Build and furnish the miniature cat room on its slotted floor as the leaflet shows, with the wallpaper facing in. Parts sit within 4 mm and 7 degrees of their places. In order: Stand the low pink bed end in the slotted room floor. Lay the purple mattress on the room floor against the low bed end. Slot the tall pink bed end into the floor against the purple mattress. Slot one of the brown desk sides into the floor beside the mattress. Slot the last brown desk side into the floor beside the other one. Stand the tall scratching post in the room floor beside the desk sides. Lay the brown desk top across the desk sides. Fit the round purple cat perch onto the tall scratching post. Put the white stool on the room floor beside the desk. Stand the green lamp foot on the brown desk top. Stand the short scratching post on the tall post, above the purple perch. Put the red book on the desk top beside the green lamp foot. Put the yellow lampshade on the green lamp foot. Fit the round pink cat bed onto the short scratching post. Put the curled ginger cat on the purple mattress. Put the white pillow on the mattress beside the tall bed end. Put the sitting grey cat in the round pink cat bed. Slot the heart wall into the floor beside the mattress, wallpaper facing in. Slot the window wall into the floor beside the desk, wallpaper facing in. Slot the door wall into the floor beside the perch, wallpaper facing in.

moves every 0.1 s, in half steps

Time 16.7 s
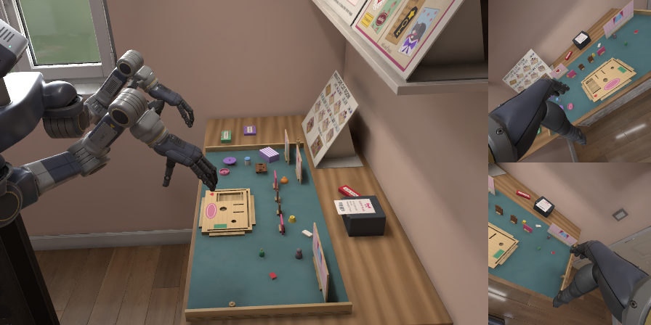C530 R458644481500600500600500495096t515488623i521606624m504606625r487607622l472604602e385641515 L432653588500600499400500505096t515512623i521394624m504394625r487393622l472396602e358651625

R497498497 L497498497
hold
Ri501500500r500489501l500498501
Ri502500500m501500500r500458494l502476507
Rm502500500r502436467l506446496
Rm502500500r503448447l507438468
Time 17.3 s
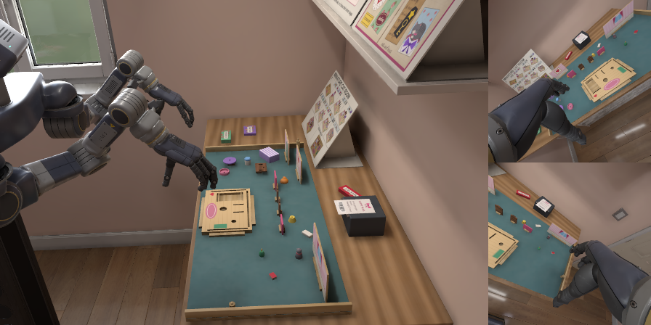C530 R458644481500600500600500495096t515488623i522605624m504606625r487578620l473590608e385641515 L432653588500600499400500505096t515512623i521394624m504394625r487393622l472396602e358651625

Ri501500500r502475456l504461454
Rl502488462
Rl500500484
Rt500501500i500499500m500499500r500501495l501501494
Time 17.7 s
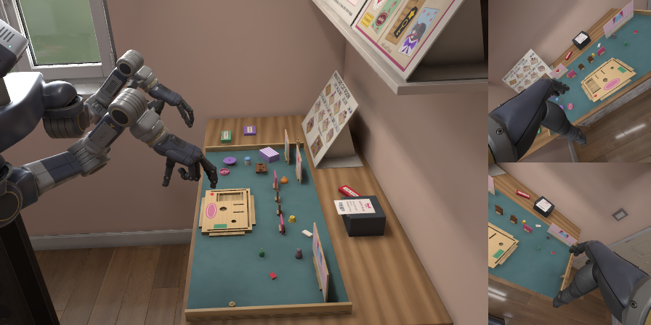C530 R458644481500600500600500495096t515488623i524605624m506606625r490539571l478539563e385641515 L432653588500600499400500505096t515512623i521394624m504394625r487393622l472396602e358651625

R499502493502500496500t500509501i500488501m500491500
R499504484503498492500t500511501i500485501m500488500
R499508470506496486500t500515501i500487500m500488500
R501512455509496478500t500512500i500489500m500488500
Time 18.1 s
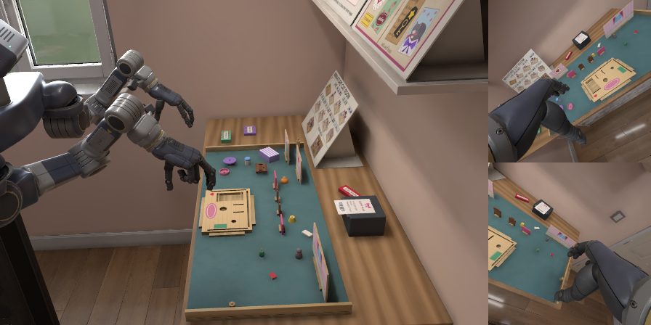C530 R459645478506600502600494497079t515499624i524591625m506595625r490540567l479539559e385643515 L432653588500600499400500505096t515512623i521394624m504394625r487393622l472396602e358651625

R503516442511494471500t500513500i500488500m500488500
R503520436511494468500t500513500i500487500m500488500
R503522434509494466500t500513500i500488500m500488500e516520485
R503522434512494466500t500511500i500488500m500488500e523516484
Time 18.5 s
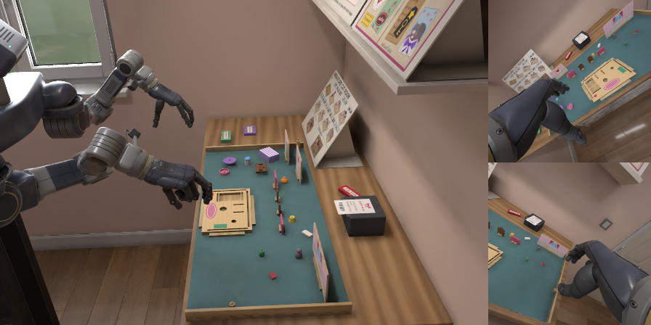C530 R461649466528595510596472500049t515515624i524576625m506580625r490540567l479539559e388648512 L432653588500600499400500505096t515512623i521394624m504394625r487393622l472396602e358651625

R502522432512494466500t500509500i500488500m500488500e533514477
R502524429513492468500t500509500i500493500m500488500
R499526429515492469500t500510500i500495500m500495500
R497528428516494471500t500503500i500497500m500495500
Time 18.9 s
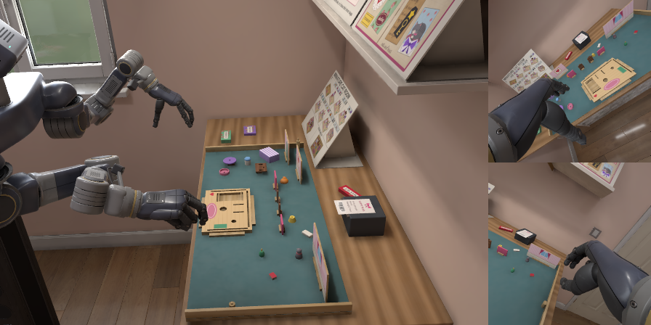C530 R462654453547586520588452501027t515525624i524566625m506567626r490540567l479539559e398651505 L432653588500600499400500505096t515512623i521394624m504394625r487393622l472396602e358651625

R496530429519492474500t500504500m500496500
R492532430520490478500t500503499i500498499m500497499r500500499e571498429
R487532432523490484500t501513496i499494498m500494497r500500497l500500498e567500419
R486532436526490489500t500503499i500498499m500498499r500500499l500499500e559506414
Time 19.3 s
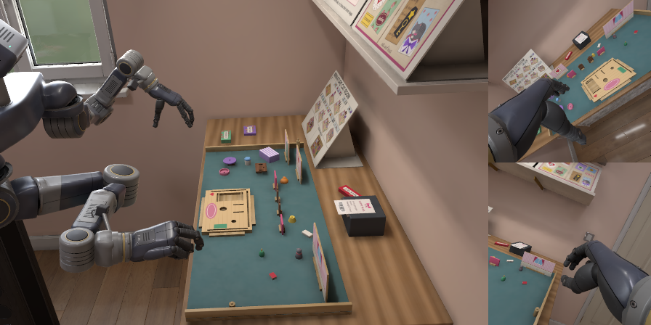C530 R461661437560571537577436497015t515532623i523561625m506562624r490540566l479539559e412652490 L432653588500600499400500505096t515512623i521394624m504394625r487393622l472396602e357651625

R483530444524490496500t501508498i500496499m500495499r500501498l500500499
R481524454520492500500t501511497i499494499m500494499r500500497l500500498e511560431
R482522461515492505500t500495501i500503501m500502501r500500501l500500501e476612437
R480526461518490510500t499491503r500500502e452634427
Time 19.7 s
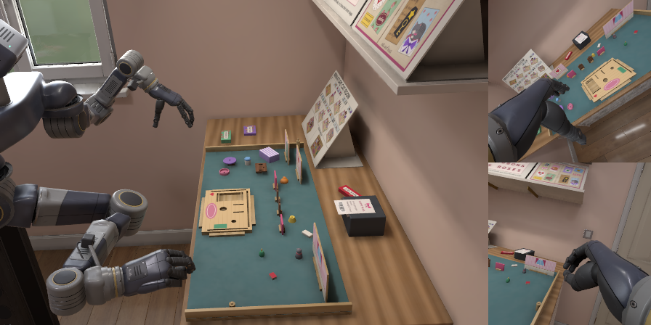C530 R458667427558564551577436493000t516542621i523556624m506557623r490540563l478539557e415665473 L432653588500600499400500505096t515512623i521394624m504394625r487393622l472396602e357651625

R474530456524488516500r500500502l500500502e440626411
R469532453525488520500r500500501e433608401
R466532453523488525500t500499500e430586401
R467530454518488527500e432564399
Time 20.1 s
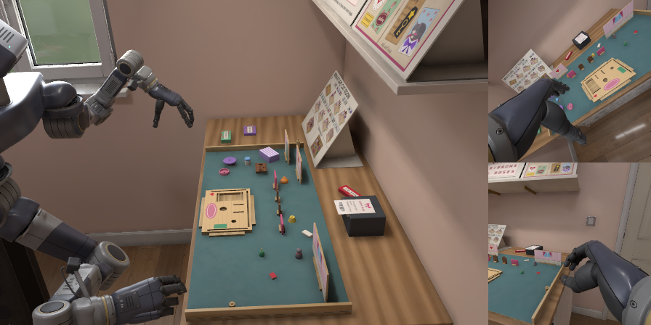C530 R451673418543562566586450491017t515531625i523562625m506562625r490540566l478539559e402688452 L432653588500600499400500505096t515512623i521394624m504394625r487393622l472396602e357651625

R467526454512488530500e432546399
R469524453509492530500e434532402
R470522451505494528500e438518409
R473518448497494528500e445504411
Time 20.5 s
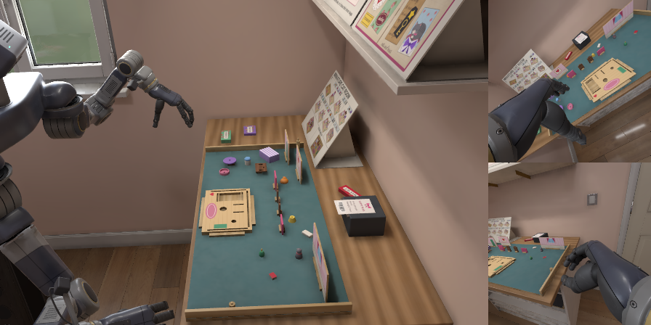C530 R444679408523564573596472495017t515531624i523562625m506562625r490540566l478539559e388695431 L432653588500600499400500505096t515512623i521394624m504394625r487393622l472396602e357651625

R473514443489494527500e451492411
R475510439484496524500e458484416
R477510433480498522500e465476423
R480506430474500519500e471472429
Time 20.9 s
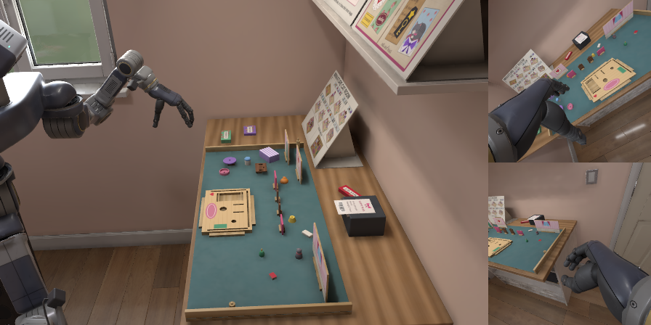C530 R439682397509573568599488500017t515531624i523562625m506562625r490540566l478539559e379692413 L432653588500600499400500505096t515512623i521394624m504394625r487393622l472396602e357651625

R483502427470502515500e472470436
R487500429466502511500e470470443
R489500430464502509500e467470448
R490500432464504506500e466472455
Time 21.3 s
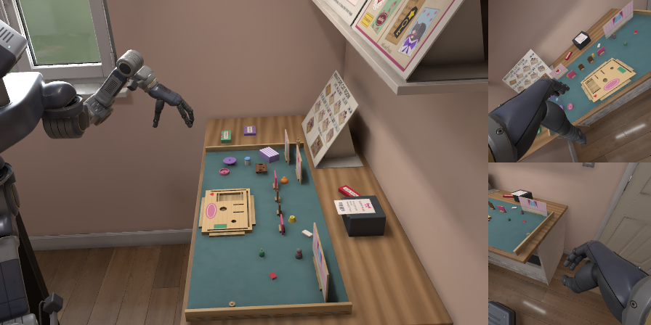C530 R435683378500589546600500500017t515531624i523562625m506562625r490540566l478539559e372685400 L432653588500600500400500505096t515512623i521394624m504394625r487393622l472396602e358651625

R492498433465504503500e475476465
R494496436463502502500e486480477
R496496438463502499500
R496498440465504498500 L499500501
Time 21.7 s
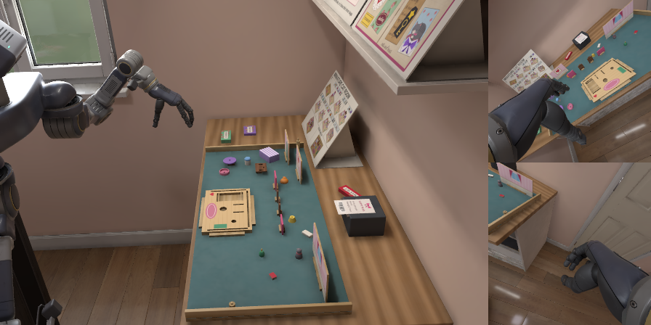C530 R434684363499598521600501497017t515531624i523562625m506562625r490540566l478539559e368681394 L432652588500600500400500505096t515512623i521394624m504394625r487393622l472396602e358651625

R497498445466504499500
R497498456475502499500
R496498470483500500500
R497498486490500498500
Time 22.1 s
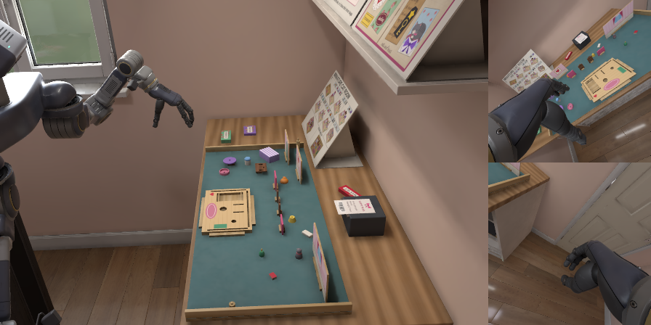C530 R434684352500600502600501496017t515531624i523562625m506562625r490540566l478539559e367679392 L432653588500600500400500505096t515512623i521394624m504394625r487393622l472396602e358651625

R499498496
hold
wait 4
R497498503
hold
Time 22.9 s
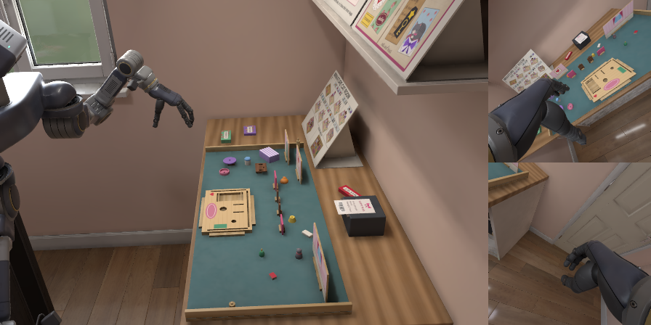C530 R434683352500600500600500496017t515531624i523562625m506562625r490540566l478539559e367680393 L432653588500600500400500505096t515512623i521394624m504394625r487393622l472396602e358651625

hold
hold
B501503502
B504509505
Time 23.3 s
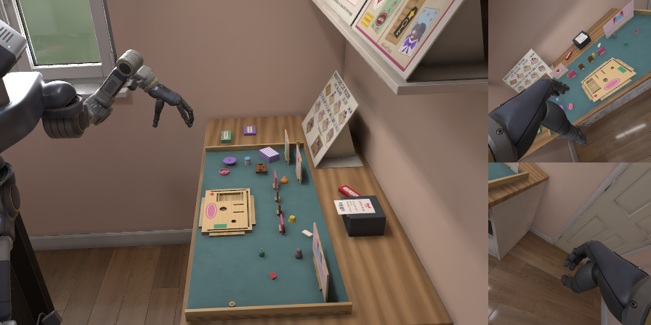C530 R435684353500600501600500496017t515531624i523562625m506562625r490540566l478539559e367680393 L432652589500600500400500504096t515512623i521394624m504394625r487393622l472396602e357651625

B507516510
B510524515
B514532520
B517540524
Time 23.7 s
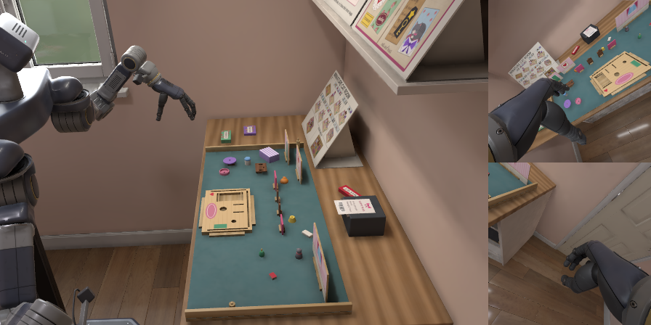C530 R447683369500600500600500501017t515531624i523562625m506562625r490540566l478539559e376680404 L433652605500600500400500499096t515512623i521394624m504394625r487393622l472396602e357651636

B519546527
B520551530
B522555534
B524559536
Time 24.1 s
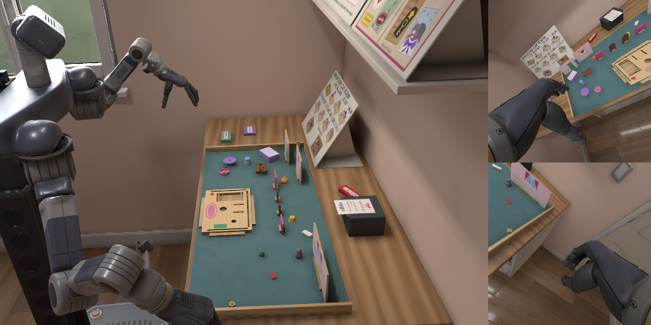C530 R469684403500600500599500511017t515531624i523562625m506562625r490540566l478539559e394680430 L433652637500600500401500490096t515512623i521394624m504394625r487393622l472396602e354651658

B525562538
B525564539
B526565540
B526565539
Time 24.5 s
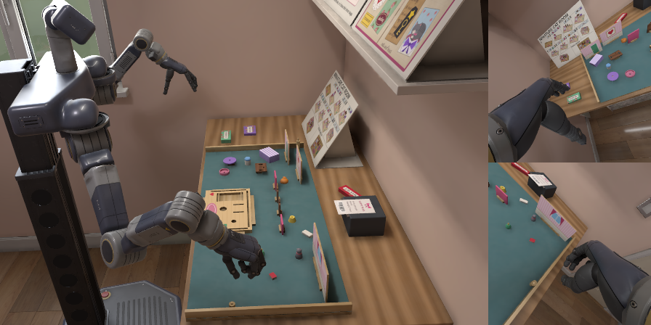C530 R492683448500600500597500522017t515531624i523562625m506562625r490540566l478539559e414680464 L428653675500600500402500478096t515512623i521394624m504394625r487393622l472396602e347651687

B525564538
B524561537
B524558536
R497500497 B522554533
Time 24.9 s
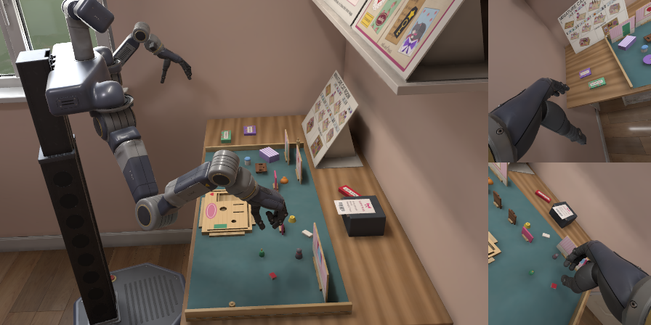C530 R508683492500600500594500533017t515531624i523562625m506562625r490540566l478539559e429680500 L419653711500600500405500467096t515512623i521394624m504394625r487393622l472396602e337651714

B520549530
B518543526
B515537523
B512530518
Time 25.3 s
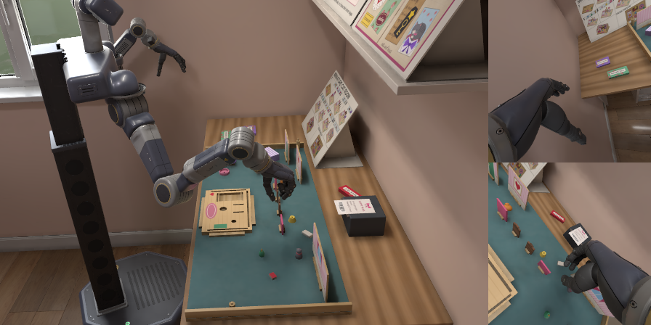C530 R516683523500600500592500540017t515531624i523562625m506562625r490540566l478539559e437680527 L410653734500600499408500460096t515512623i521394624m504394625r487393622l472396602e328651732

B509522514
B506514509
B503507504
hold
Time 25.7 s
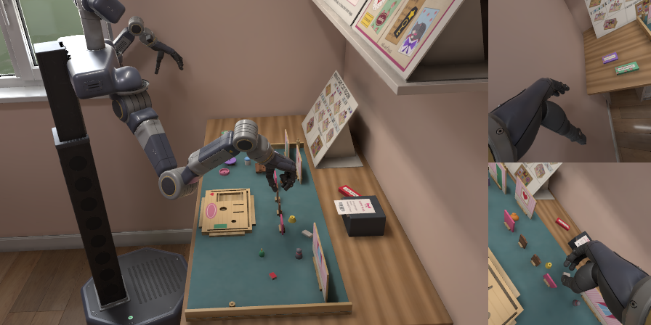C530 R518683532500600500591500542017t515531624i523562625m506562625r490540566l478539559e440680537 L408653741500600499409500458096t515512623i521394624m504394625r487393622l472396602e324651738

hold
hold
hold
hold
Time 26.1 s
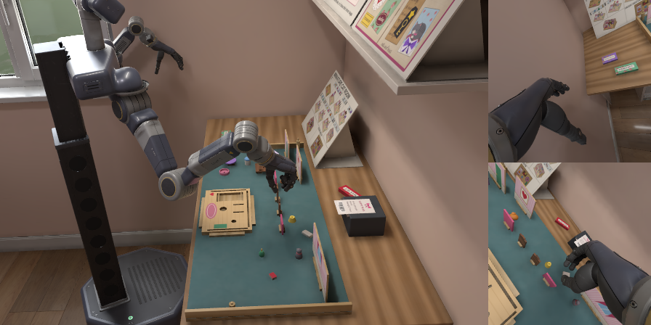C530 R518683531500600500591500542017t515531624i523562625m506562625r490540566l478539559e440680537 L408652740500600500409500458096t515512623i521394624m504394625r487393622l472396602e325651738

R499504501497504500500
R499510499493508498500
R499520499489512500500
R500530497483518500500
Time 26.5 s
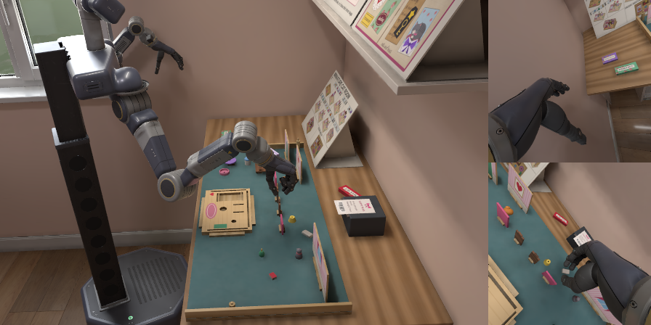C530 R518687531500600494594502535017t515531624i523562625m506562625r490540566l478539559e438682538 L408652740500600500409500458096t515512623i521394624m504394625r487393622l472396602e325651738

R500536500480522497500
R500538500479522495500
R501540499476524495500
R501542499476524495500
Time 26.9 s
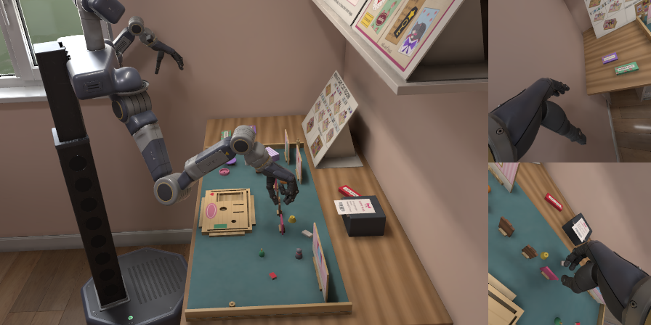C530 R519696530500597477598504518017t515531624i523562625m506562625r490540566l478539559e434689543 L408653741500600500409500458096t515512623i521394624m504394625r487393622l472396602e325651738

R500540500478522494500
R500534500480520494500
R500526500486516494500
R501518499489510494500
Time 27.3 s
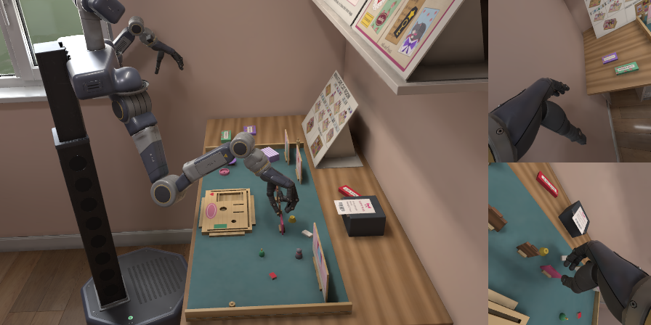C530 R519702530500594465600501504017t515531624i523562625m506562625r490540566l478539559e429694549 L408653741500600500409500458096t515512623i521394624m504394625r487393622l472396602e325651738

R499512499492506497500
hold
R499500499
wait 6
R499500499
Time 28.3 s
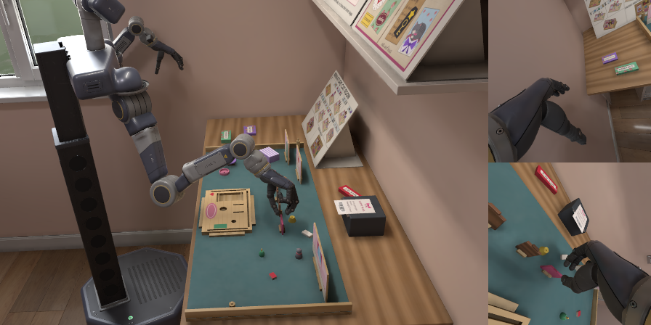C530 R519704530501593462600500502017t515531624i523562625m506562625r490540566l478539559e428695551 L408653741500600500409500458096t515512623i521394624m504394625r487393622l472396602e325651738

hold
hold
R499510499500502500500
R497522500
R497532500
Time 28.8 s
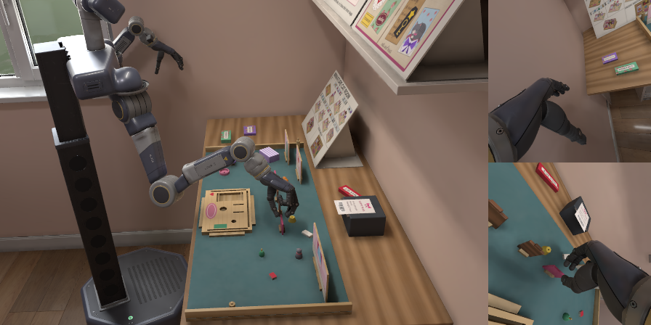C530 R519707530500593462600500501017t515531624i523562625m506562625r490540566l478539559e427696552 L408653741500600500409500458096t515512623i521394624m504394625r487393622l472396602e325651738

R499536499
R497530500
R497520500
R499510499
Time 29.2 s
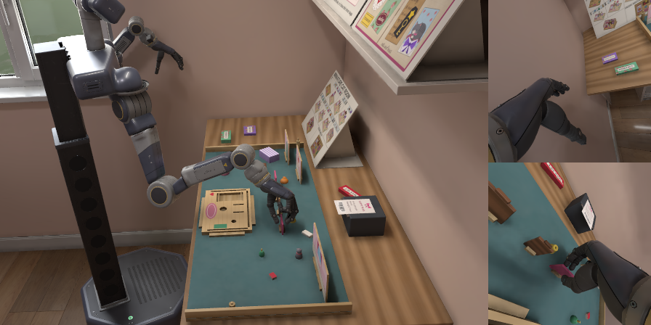C530 R519713530500593462600500501017t515531624i523562625m506562625r490540566l478539559e424698554 L408653741500600500409500458096t515512623i521394624m504394625r487393622l472396602e325651738

hold
hold
Rt500504500i500497500m500497500
Rm500496500
Rt500504500i500496500
